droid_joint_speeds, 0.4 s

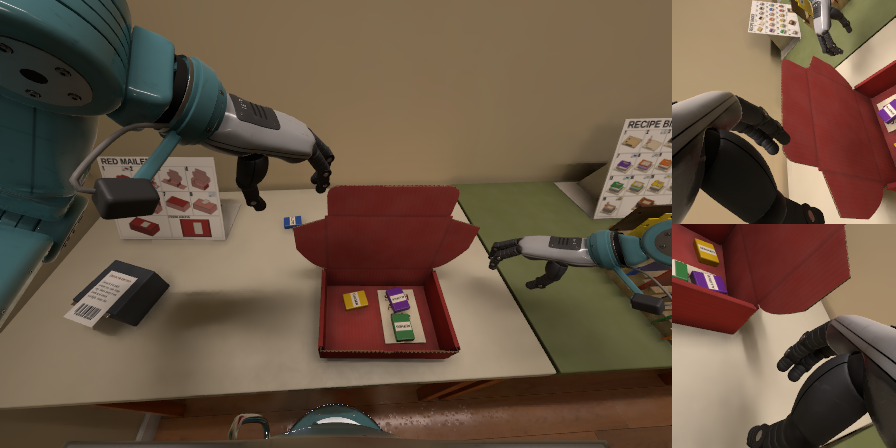R joints -10 70 11 110 96 -59 -43, 398 -381 118, 4 5 -100, 64 77 7, 59, tips 15 10 124, 21 84 125, 4 84 125. L joints 82 29 -43 132 74 -98 20, 382 62 360, 26 4 -97, -42 91 -7, 69, tips 15 -5 124, 21 -89 126, 4 -88 125. Torso joints 332. Base. Head 0 48. Camera 138 0 566, 67 0 -74, 0 -100 0

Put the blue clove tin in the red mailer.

[0.00, 0.00, 0.00, 0.00, 0.00, 0.00, 0.00, 0.38, 0.000, 0.000, 0.000, 0.000, 0.000, 0.000, 0.000, 0.000, 0.000, -0.14, 0.15, -0.13, -0.09, -0.43, 0.00, 0.33, 0.29, 0.000, 0.000, 0.000, 0.000, 0.000, 0.000, 0.000, 0.000, 0.000, 0.000, 0.000, 0.000, 0.000, 0.00, 0.00]
